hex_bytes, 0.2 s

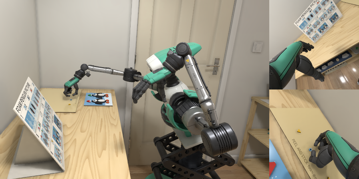R -402 531 1460, 1 100 0, -79 1 -61, 6, tips 17 32 106, 18 63 108, 7 43 74, -10 40 66, -21 39 60. L 79 288 823, -1 100 0, 99 1 13, 96, tips 15 12 123, 21 -106 124, 4 -106 125, -13 -107 122, -28 -104 102. Base. Camera 561, 2 29 96, 100 -7 0

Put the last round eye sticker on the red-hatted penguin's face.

7FD803859800800800EE8800800800800800800800800800800800800800800800800800800800800800000800800800800800800800800800800800800800800800800800800
